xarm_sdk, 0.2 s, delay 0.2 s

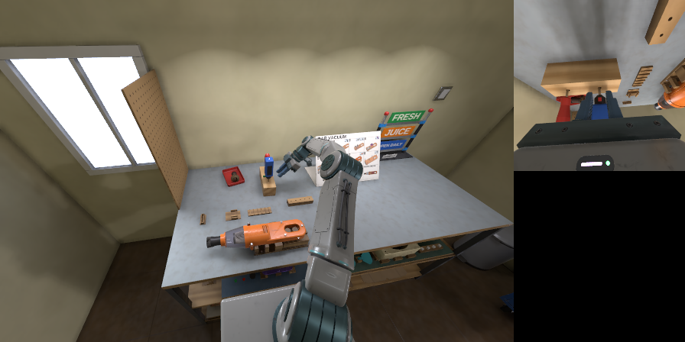R 696 -112 904, 2 63 -77, -100 4 1, 24. Base. Head -10 40. Camera 7 135 1528, 75 -13 -65, -17 -99 0
arm.set_servo_cartesian([696.4, -111.8, 903.9, 179.5, 39.4, -92.4])
arm.set_gripper_position(184)
base.move(0.0, 0.0, 0.0)
head.move(-9.8, 40.2)

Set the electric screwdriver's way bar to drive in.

arm.set_servo_cartesian([700.1, -81.2, 892.9, 179.5, 39.4, -92.0])
arm.set_gripper_position(186)
head.move(-9.9, 40.1)
